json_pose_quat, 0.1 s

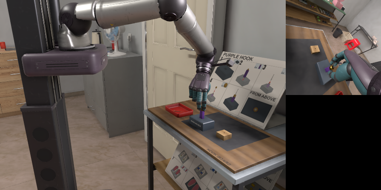R 546 -1 102, 1 0 -100, -45 -90 -1, 20, tips 15 29 124, 24 65 126, 6 64 125, -10 40 66, -22 39 60. Base. Camera 274 -898 461, 3 95 -32, 100 -4 -3
{"arm": {"position": [0.546, -0.001, 0.102], "rotation": [0.002, -0.973, 0.229, -0.002], "gripper": 0.020, "thumb": [0.015, 0.029, 0.124], "index": [0.024, 0.065, 0.126], "middle": [0.006, 0.064, 0.125], "ring": [-0.010, 0.040, 0.066], "little": [-0.022, 0.039, 0.060]}, "base": [0.000, 0.000, 0.000]}

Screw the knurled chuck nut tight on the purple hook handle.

{"arm": {"position": [0.544, -0.001, 0.102], "rotation": [0.001, -0.995, -0.101, -0.002], "index": [0.024, 0.064, 0.126], "middle": [0.006, 0.065, 0.125], "little": [-0.021, 0.039, 0.060]}}
